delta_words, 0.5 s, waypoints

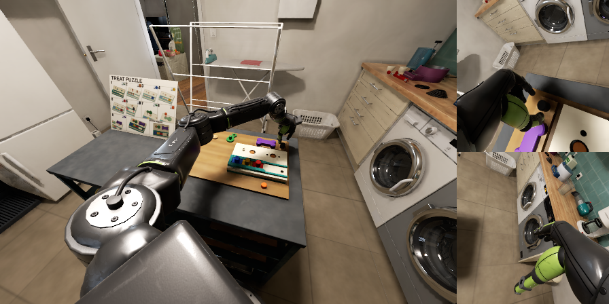R 473 162 -42, 0 100 0, 71 0 71, 96, tips 15 -12 123, 21 106 124, 4 106 125, -13 107 122, -28 104 102. L 261 433 569, 0 100 0, -84 0 -54, 23, tips 15 -20 124, 16 -74 125, 6 -44 74, -10 -40 66, -21 -39 59. Base. Head 45 42. Camera 507, 0 67 74, 100 0 0

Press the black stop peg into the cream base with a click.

R right 0 tipaway 0 L right 1 down 27 near 1 tipaway 0 close 7t500494500i500505500m500500500r500500499l501499500 B500500500 E500500
